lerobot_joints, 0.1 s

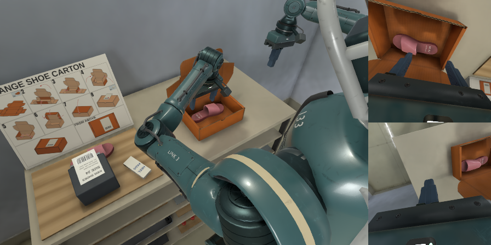R joints 86 58 -77 92 97 -94 35, 486 -300 196, 0 18 -98, 1 98 18, 0. L joints 68 10 -66 84 55 -101 64, 514 4 121, 20 0 -98, 0 100 0, 80. Torso joints 361. Base. Camera -15 362 696, 60 -31 -73, -50 -86 -4
{"right_j1.pos": 86.1, "right_j2.pos": 58.4, "right_j3.pos": -76.6, "right_j4.pos": 92.1, "right_j5.pos": 97.1, "right_j6.pos": -94.4, "right_j7.pos": 34.8, "right_grip.pos": 0, "left_j1.pos": 68.4, "left_j2.pos": 9.6, "left_j3.pos": -66.4, "left_j4.pos": 84.2, "left_j5.pos": 55.1, "left_j6.pos": -101.3, "left_j7.pos": 63.9, "left_grip.pos": 72, "t1.pos": 361.1, "forward.pos": 0.0, "left.pos": 0.0, "turn_left.pos": 0.0}

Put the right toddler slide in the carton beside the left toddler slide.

{"right_j1.pos": 86.1, "right_j2.pos": 58.4, "right_j3.pos": -76.6, "right_j4.pos": 92.1, "right_j5.pos": 97.1, "right_j6.pos": -94.4, "right_j7.pos": 34.8, "right_grip.pos": 0, "left_j1.pos": 67.0, "left_j2.pos": 17.7, "left_j3.pos": -63.9, "left_j4.pos": 91.2, "left_j5.pos": 57.5, "left_j6.pos": -103.4, "left_j7.pos": 62.0, "left_grip.pos": 72, "t1.pos": 361.1, "forward.pos": -0.1, "left.pos": -0.2, "turn_left.pos": 0.0}
